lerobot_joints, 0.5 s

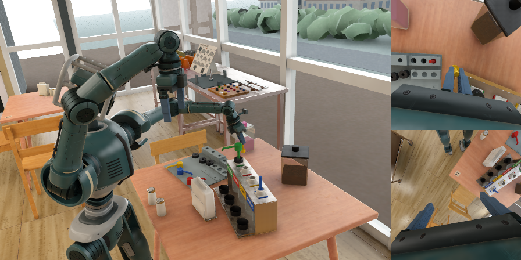R joints 155 7 -125 53 -27 115 -141, 406 -94 1466, 0 0 -100, 0 100 0, 110. L joints 82 80 -82 80 76 -74 -139, 476 596 1051, 26 22 -94, 63 -77 0, 10. Torso joints 483. Base. Camera 788 -996 1804, -31 87 -38, 95 30 -8
{"right_j1.pos": 154.6, "right_j2.pos": 7.3, "right_j3.pos": -125.3, "right_j4.pos": 52.8, "right_j5.pos": -27.4, "right_j6.pos": 114.7, "right_j7.pos": -141.3, "right_grip.pos": 100, "left_j1.pos": 81.7, "left_j2.pos": 80.4, "left_j3.pos": -82.1, "left_j4.pos": 80.4, "left_j5.pos": 75.7, "left_j6.pos": -74.1, "left_j7.pos": -138.9, "left_grip.pos": 9, "t1.pos": 482.7, "forward.pos": 0.0, "left.pos": 0.0, "turn_left.pos": 0.0}

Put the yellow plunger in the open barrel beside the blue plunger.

{"right_j1.pos": 154.6, "right_j2.pos": 7.3, "right_j3.pos": -125.2, "right_j4.pos": 52.7, "right_j5.pos": -27.3, "right_j6.pos": 114.8, "right_j7.pos": -141.3, "right_grip.pos": 100, "left_j1.pos": 86.7, "left_j2.pos": 66.1, "left_j3.pos": -78.3, "left_j4.pos": 79.8, "left_j5.pos": 71.3, "left_j6.pos": -86.1, "left_j7.pos": -128.0, "left_grip.pos": 7, "t1.pos": 482.6, "forward.pos": -0.2, "left.pos": 0.0, "turn_left.pos": 0.0}
